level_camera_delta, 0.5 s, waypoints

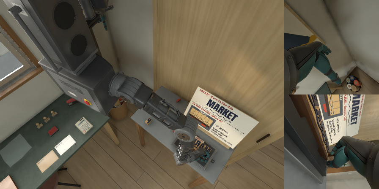R 364 1256 260, 69 64 -33, 63 -31 72, 14, tips 15 26 125, 15 68 125, 6 43 74, -10 40 66. L -341 774 1117, 2 100 1, 51 0 -86, 96, tips 15 12 123, 21 -106 124, 4 -106 125, -13 -107 122. Base. Camera 1300, -5 84 54, 100 6 0

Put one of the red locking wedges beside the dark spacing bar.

R493476514496495503502t500498499i500501500m500500500r500500499 L500500500 B500500500
